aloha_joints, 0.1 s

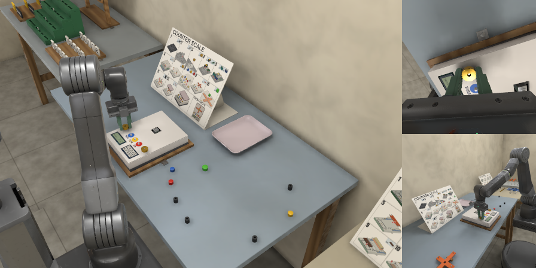R joints -64 35 81 0 64 -12, 345 428 73, 0 0 -100, 97 -26 0, 24. Torso joints 382. Base. Camera -113 -708 1050, 45 61 -65, 80 -60 -1
[-1.109, 0.618, 1.411, 0.001, 1.112, -0.202, 0.22, 0.382, 0.000, 0.000, 0.000]

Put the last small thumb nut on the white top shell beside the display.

[-1.109, 0.619, 1.410, 0.002, 1.114, 0.305, 0.01, 0.382, 0.000, 0.000, 0.000]
